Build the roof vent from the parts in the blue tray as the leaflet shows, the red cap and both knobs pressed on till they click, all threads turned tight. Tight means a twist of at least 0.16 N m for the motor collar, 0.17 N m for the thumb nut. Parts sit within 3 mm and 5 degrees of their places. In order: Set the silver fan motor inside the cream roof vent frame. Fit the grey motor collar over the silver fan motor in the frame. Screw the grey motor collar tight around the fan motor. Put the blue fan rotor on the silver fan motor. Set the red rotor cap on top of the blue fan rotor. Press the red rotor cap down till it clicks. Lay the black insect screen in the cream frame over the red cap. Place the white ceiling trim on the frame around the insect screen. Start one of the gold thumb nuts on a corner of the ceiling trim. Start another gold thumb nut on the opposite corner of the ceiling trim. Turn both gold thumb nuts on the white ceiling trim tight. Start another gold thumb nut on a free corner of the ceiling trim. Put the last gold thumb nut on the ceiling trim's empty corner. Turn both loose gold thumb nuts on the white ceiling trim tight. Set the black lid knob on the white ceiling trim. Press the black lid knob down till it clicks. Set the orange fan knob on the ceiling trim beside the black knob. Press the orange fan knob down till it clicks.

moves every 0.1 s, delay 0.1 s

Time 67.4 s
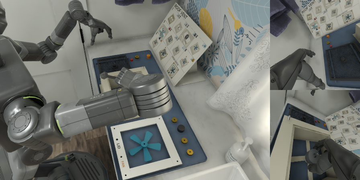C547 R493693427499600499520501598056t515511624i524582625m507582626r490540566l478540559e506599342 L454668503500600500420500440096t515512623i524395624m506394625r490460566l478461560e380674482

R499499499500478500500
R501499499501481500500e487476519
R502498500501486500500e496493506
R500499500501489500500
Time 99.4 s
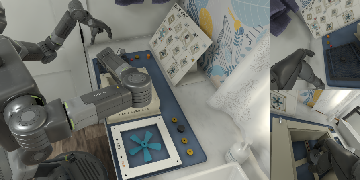C547 R492695427500600500585500447060t514510624i524584626m507585626r490542559l478541554e500628371 L453668504500600500420500441096t515512623i524395624m506394625r490460566l478461560e379674482

Rr500500504l500500503
Rr500500502l500500502
R500495499r500500502e500492501
R500488499r500500502e500481501
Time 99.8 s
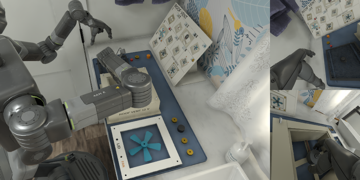C547 R492695427500600500585500447061t515509624i524584626m506584626r490541564l478539558e500627371 L453668504500600500420500440096t515512623i524395624m506394625r490460566l478461560e379674482

R501477494500496500500l501500501e503475495
R503467486500489500500r500499501e509478482
R506462474500481500500r500499501l500500501e516475463
R509461463500472500500
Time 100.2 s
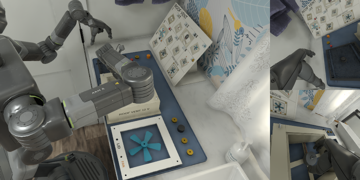C547 R493685424500600500590500456061t515509624i524584626m506584626r490540566l479539559e503617364 L453668504500600500420500440096t515512623i524395624m506394625r490460566l478461560e379675482

R511463456500466500500
R510472453500464501500
R510481454500463501500
R510492455500464500500
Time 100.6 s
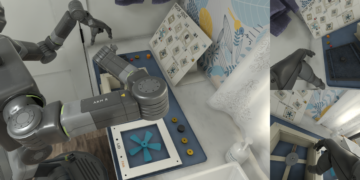C547 R497672407499600500600501502061t515509624i524584626m506584626r490540566l478539560e509608333 L454668503500600500420500441096t515512623i524395624m506394625r490460566l478461560e379674482

R510504455500464500500
R510514455500463500500
R509521455500463500500
R509524454500464500500
